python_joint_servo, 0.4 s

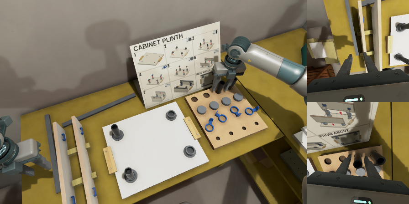R joints 87 53 -82 87 -92 95 -126, 654 -405 54, 0 0 -100, -34 -94 0, 52. L joints 132 63 -124 108 108 -88 39, 532 422 170, 0 0 -100, 0 -100 0, 44. Torso joints 603. Base. Camera 245 114 817, 50 -19 -84, -37 -93 -1
right.servo_j([1.513, 0.929, -1.432, 1.520, -1.613, 1.659, -2.207])
right.gripper.move(0.052)
left.servo_j([2.296, 1.102, -2.165, 1.882, 1.878, -1.542, 0.682])
left.gripper.move(0.044)
torso.move(0.603)
base.move(0.000, 0.000, 0.000)

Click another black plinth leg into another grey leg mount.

right.servo_j([1.513, 0.929, -1.432, 1.519, -1.613, 1.660, -2.208])
right.gripper.move(0.000)
